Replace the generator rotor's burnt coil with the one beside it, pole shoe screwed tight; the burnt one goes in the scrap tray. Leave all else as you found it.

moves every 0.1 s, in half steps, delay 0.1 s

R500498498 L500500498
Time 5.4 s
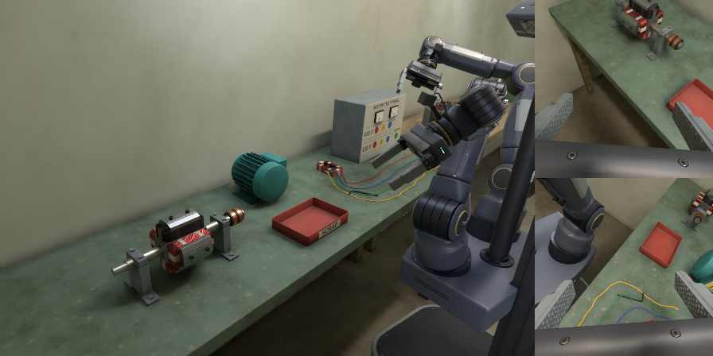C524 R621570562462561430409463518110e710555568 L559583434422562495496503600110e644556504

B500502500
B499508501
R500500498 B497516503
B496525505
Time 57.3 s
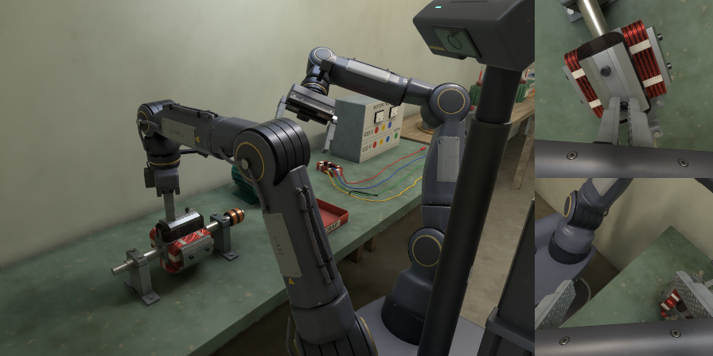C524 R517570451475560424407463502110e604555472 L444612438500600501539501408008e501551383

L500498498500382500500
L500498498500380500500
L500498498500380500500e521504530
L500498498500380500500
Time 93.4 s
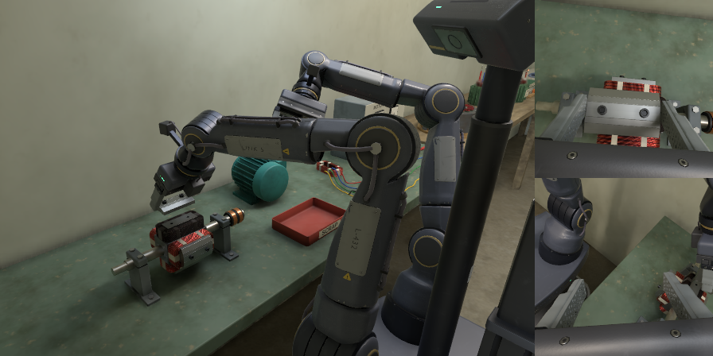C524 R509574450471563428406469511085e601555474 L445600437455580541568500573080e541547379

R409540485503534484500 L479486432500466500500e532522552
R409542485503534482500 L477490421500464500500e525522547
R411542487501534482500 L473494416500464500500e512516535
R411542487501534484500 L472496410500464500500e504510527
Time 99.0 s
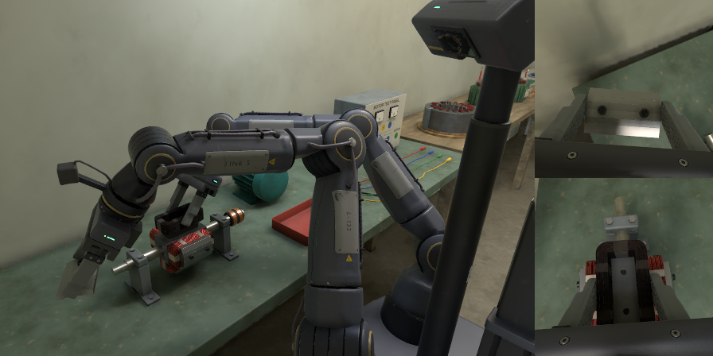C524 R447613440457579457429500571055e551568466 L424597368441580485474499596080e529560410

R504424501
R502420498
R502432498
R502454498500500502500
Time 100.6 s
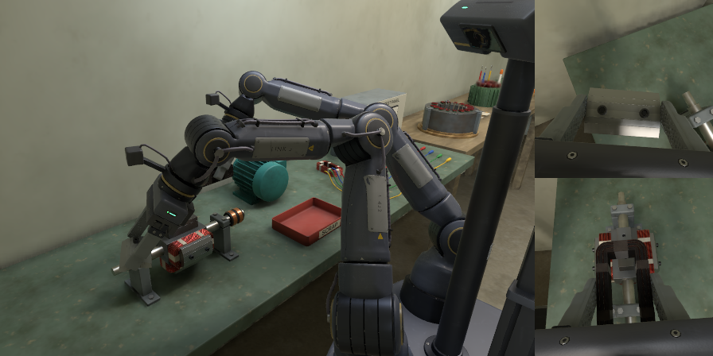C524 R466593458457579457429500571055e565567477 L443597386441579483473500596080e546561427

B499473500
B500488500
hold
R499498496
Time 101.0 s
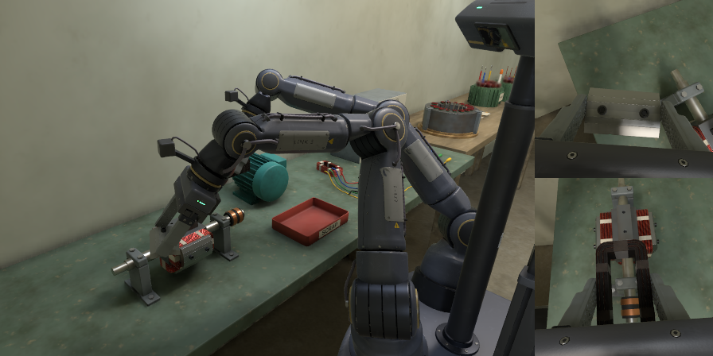C524 R474593465456579457429500570055e575567486 L451597393441579483472500596080e555560436

L502496498
hold
hold
hold
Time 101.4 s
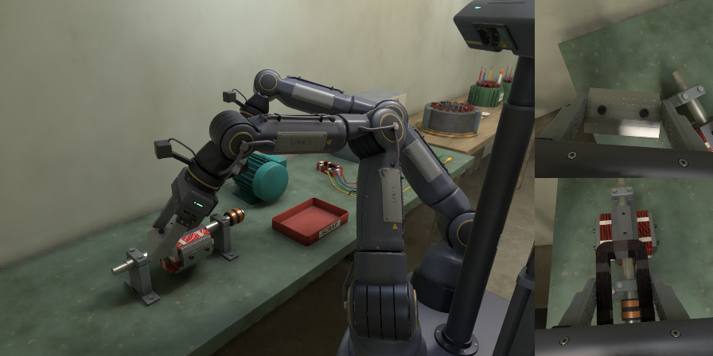C524 R473593465457579457429500570055e574567486 L450597392441579483472500596080e555560436

R506496501
R517502507500506500500
R533510518500514500500
R557522532500524502500
R578530542498532502500
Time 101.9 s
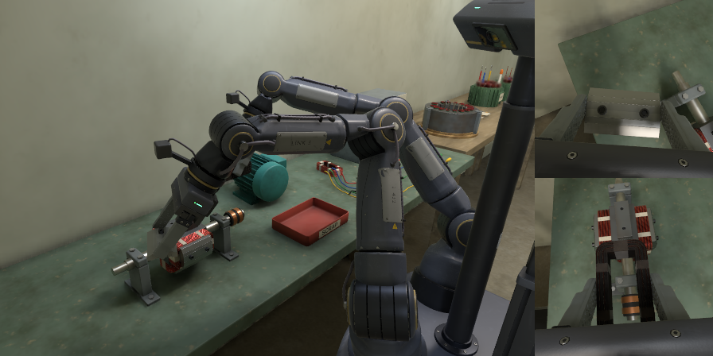C524 R476595466455579459432500574055e579564487 L450597392441579483472500596080e555560436

R591536548498538500500
R595538551500540498500
R595540551500540498500
R595540551500538500500
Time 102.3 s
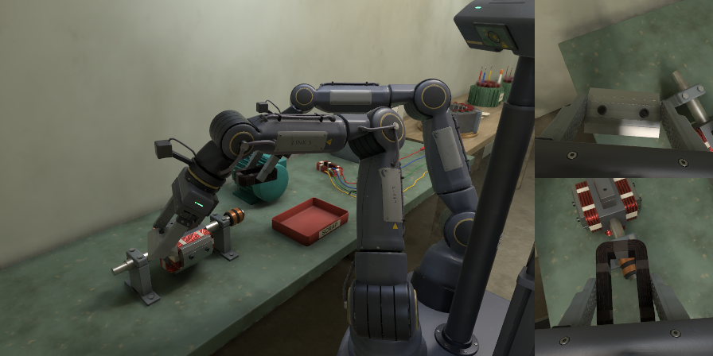C524 R492603476445579471453500589055e603554489 L450597392441579483472500596080e555560436

R597540551500536500500
R595538549500534500500
R593540548500534500500
R591544548500534498500
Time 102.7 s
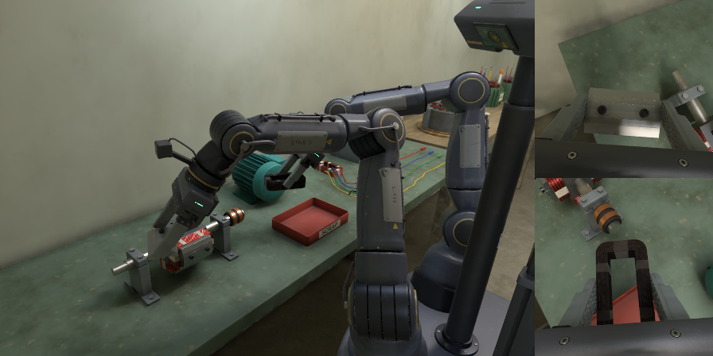C524 R512612486439579487479500598055e624549485 L450597392441579483472500596080e555560436

R582550544500534498500
R567554536500532500500
R543548522500524500500
R525538510500516500500
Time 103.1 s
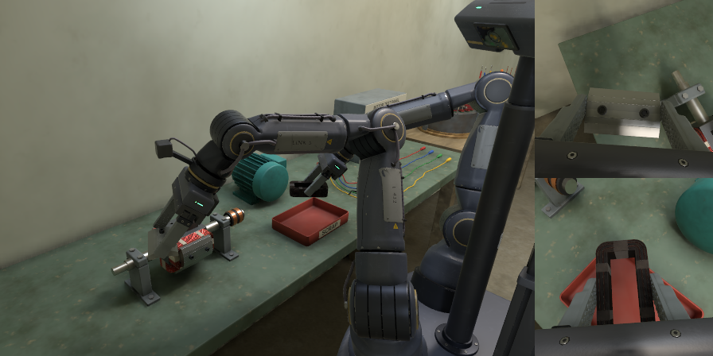C524 R528623496438579502503500600055e636549481 L450597392441579483472500596080e555560436

R508518503500508500500
hold
hold
hold
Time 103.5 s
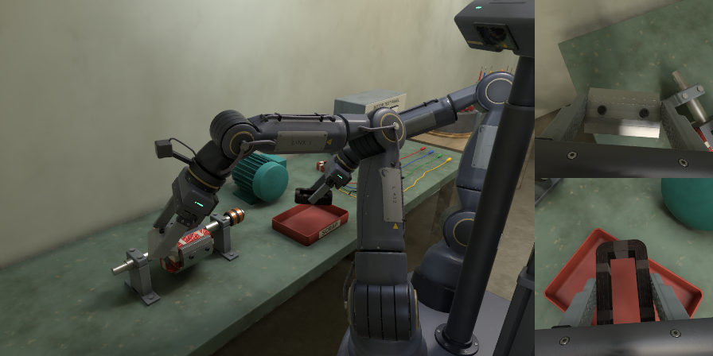C524 R531628497439579506511500599055e637549481 L450597392441579483472500596080e555560436

hold
hold
R500496498
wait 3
R499514494
R497534491500500500500
R498556489
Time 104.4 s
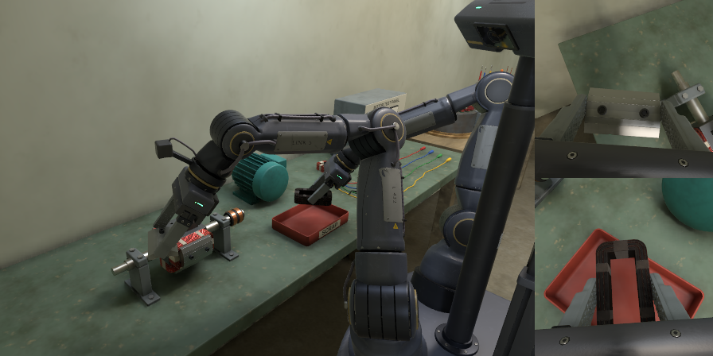C524 R531629497439579506510500599055e636549481 L450597392441579483472500596080e555560436

R499564492
R501558494e453498500
R503542496e460498495
R502526498e472500497
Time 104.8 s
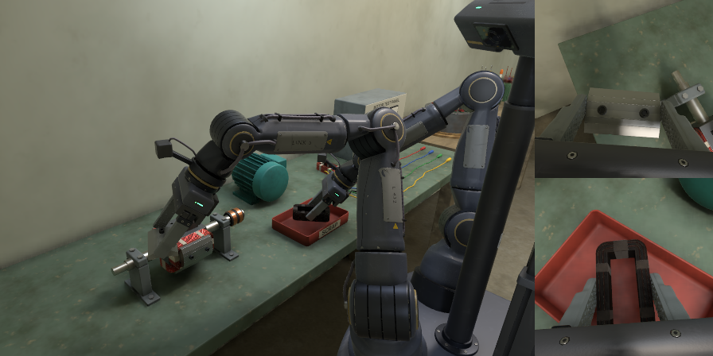C524 R530642496439579506510500599055e627548482 L450597392441579483472500596080e555560436

R502520500500500498519
R502510500
hold
R502500498500500500500
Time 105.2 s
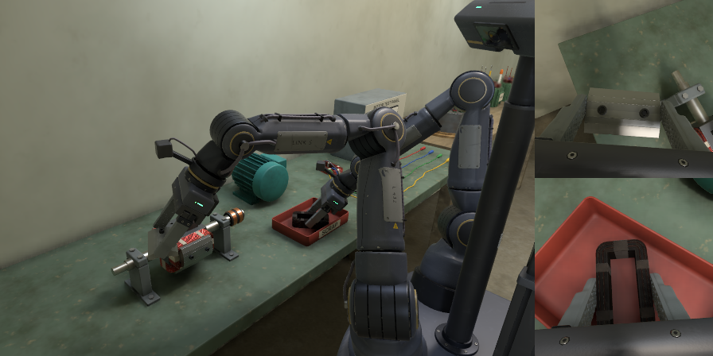C524 R530647496439579506510500599055e623548482 L450597392441579483472500596080e555560436

R502500498
hold
hold
hold
R502482498
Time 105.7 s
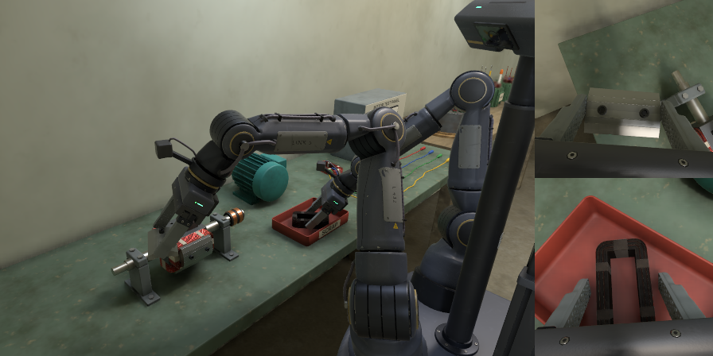C524 R530647496439579506510500599074e623548482 L450597392441579483472500596080e555560436

R502462498
R500434500500504500500e538492468
R501416504500508502516e545492461
R508412524500514502500
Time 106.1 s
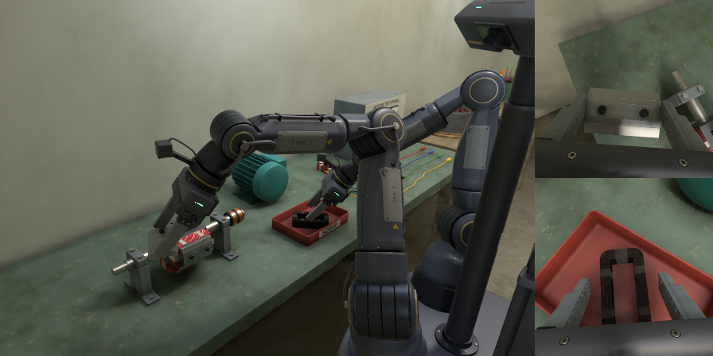C524 R530638496440579507512500599074e627547479 L450597392441579483472500596080e555560436

R517426554500520500500
R524452583500524500500
R528474598500524500500
R530488607500524500500
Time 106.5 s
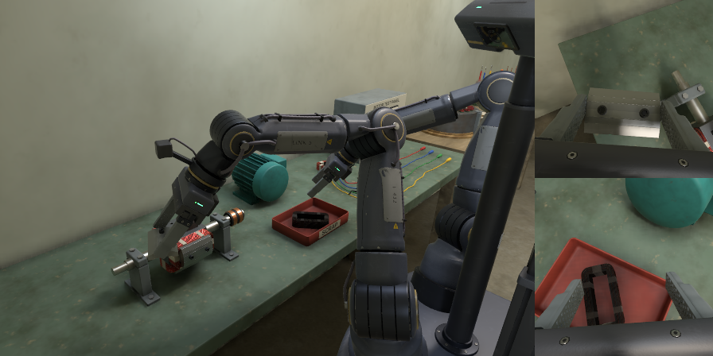C524 R533625508441579516526500597090e636547476 L450597392441579483472500596080e555560436

R532494609502522500500
R532496609502520500500
R532496609502520500500
R532494609500522500500
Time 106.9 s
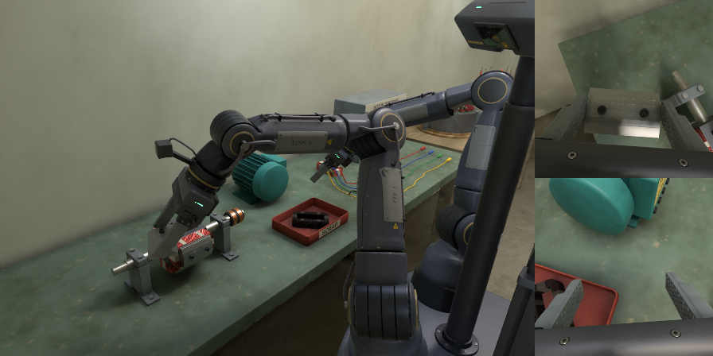C524 R539624531444579525540500592090e634547478 L450597392441579483472500596080e555560436

R531496605500520500500
R532494609500520500500e457502517
R530496607502520500500
R530494607502522500500
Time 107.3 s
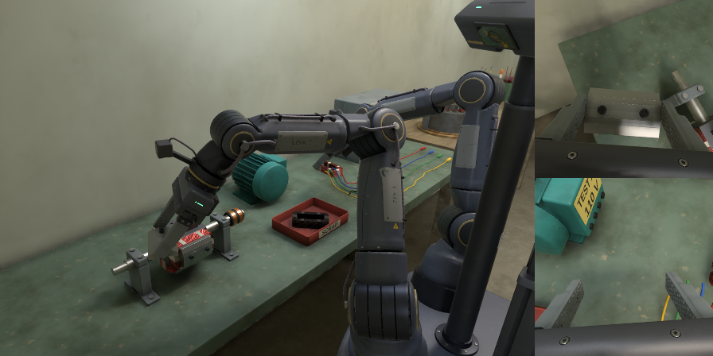C524 R546623554448579532553501585090e627548481 L450597392441579483472500596080e555560436

R533496605502522500500
R533494605500520500500
R531496605500520500500
R532496609502522500500
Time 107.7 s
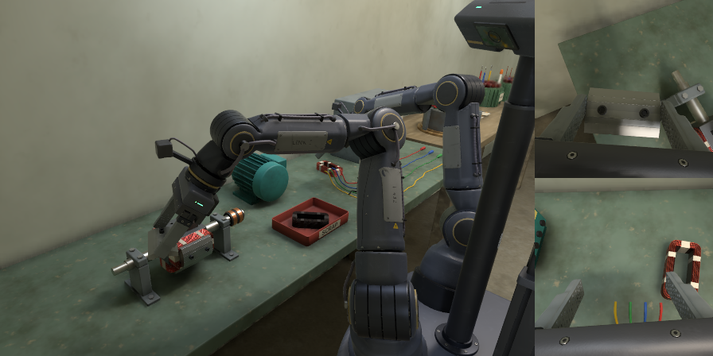C524 R552622576453579539565501576090e618550487 L450597392441579483472500596080e555560436

R533500605502522500500
R532506599502524500500
R526516584500524500500
R518522558502522500500
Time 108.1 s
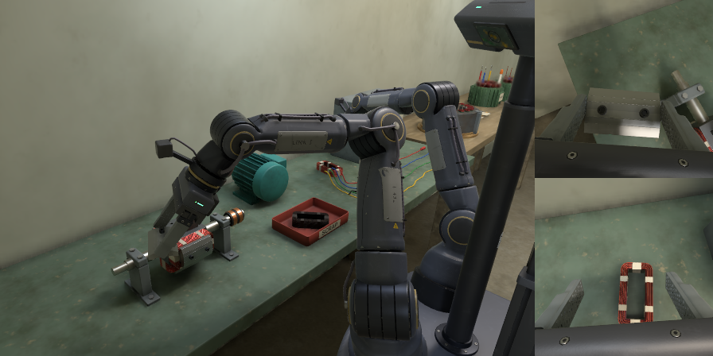C524 R558624597461579547577500564090e609556498 L450597392441579483472500596080e555560436

R513524531502518500500
R507514509502510500500
R502504500
hold
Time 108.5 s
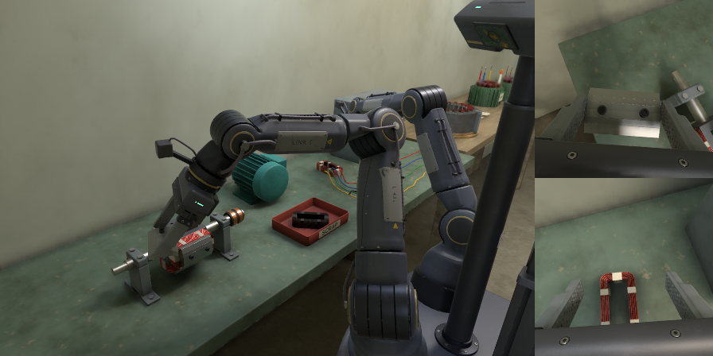C524 R560628604466579551583500556090e604560502 L450597392441579483472500596080e555560436

R500498498
R501500496
R499512492
R499528484
R498550475
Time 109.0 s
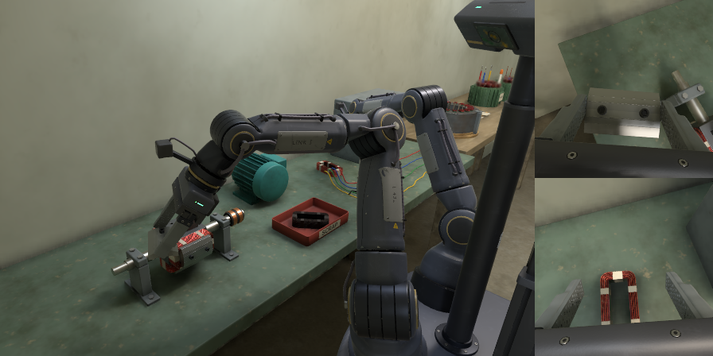C524 R560630603466579551583500556090e604560502 L450597392441579483472500596080e555560436

R498564473
R499564480
R501552492
R500540498
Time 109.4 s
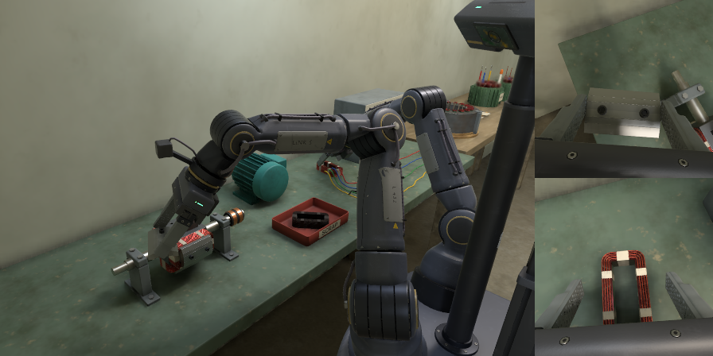C524 R559642599465579551583500556090e603561502 L450597392441579483472500596080e555560436

R500532498
R500516498
hold
R500498498
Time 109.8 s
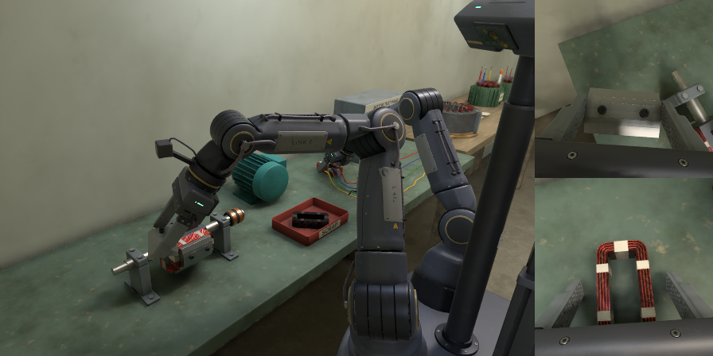C524 R559648599465579551583500556090e603563505 L450597392441579483472500596080e555560436

R502498498500500500460
R502498498500500500460
R500498498500500500460
R500498498
hold
R502498498500500500460
R500498498500500500460
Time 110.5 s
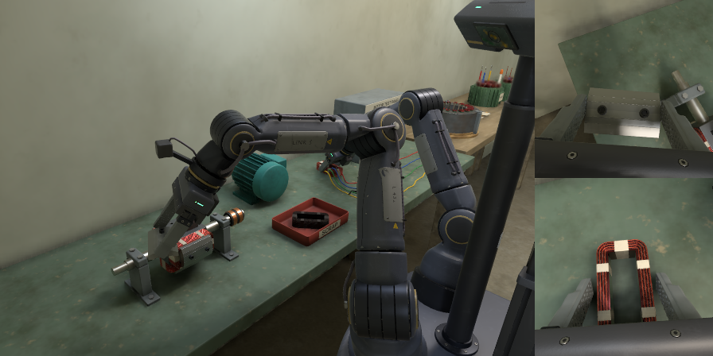C524 R559648599466579551583500556062e603563505 L450597392441579483472500596080e555560436

R500498498500500500490
R500498498500500500490
R500498498500500500490
hold
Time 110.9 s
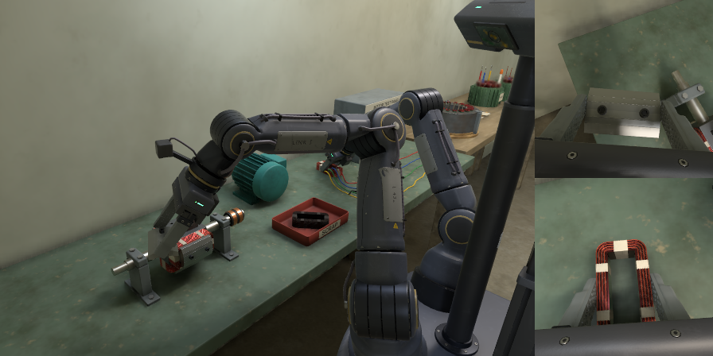C524 R559648599466579551583500556055e603563505 L450597392441579483472500596080e555560436

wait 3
R500478500
R500456500
R500422500
R503400496
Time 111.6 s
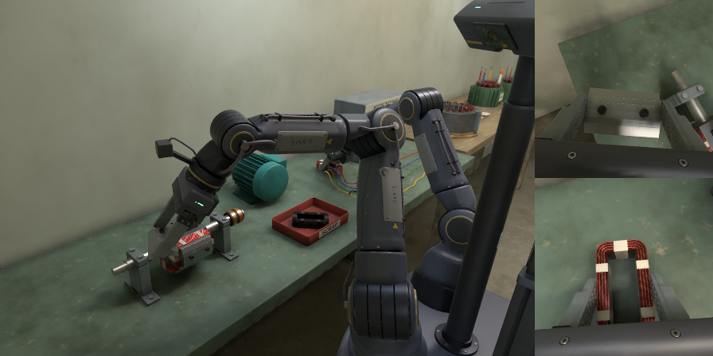C524 R559645599466579550583500556055e603562503 L450597393441579483472500596080e555560436

R503386496
R502378498
R500380500
R500380500
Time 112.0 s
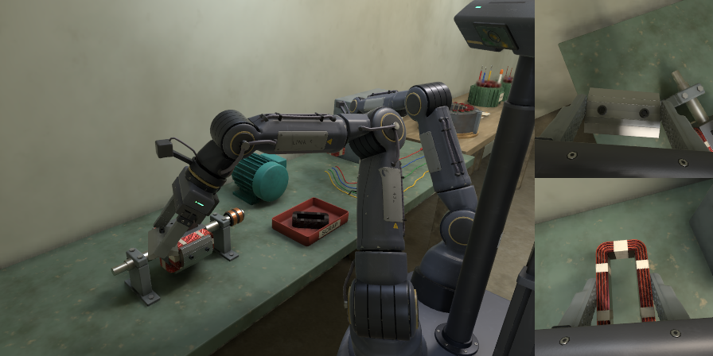C524 R560624599466579551583500556055e605557497 L450597392441579483472500596080e555560436

R500386498
R502390498
R500416498
R500444498
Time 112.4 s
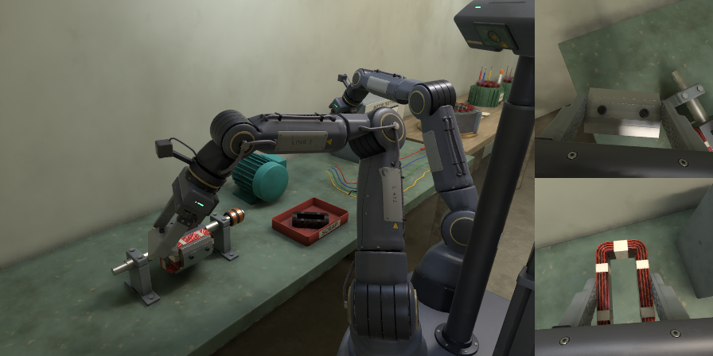C524 R560600599466579551583500556055e606556495 L450597392441579483472500596080e555560436

R500470498
hold
hold
hold
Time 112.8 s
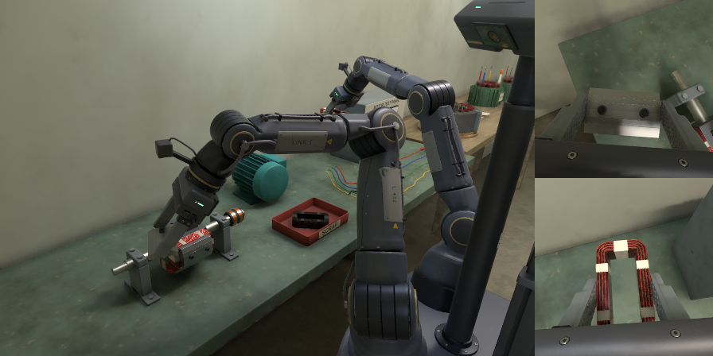C524 R559593599466579551583500556055e605556495 L450597392441579483472500596080e555560436

R500496498 B500504500
B500516500
B500532500
B501546500
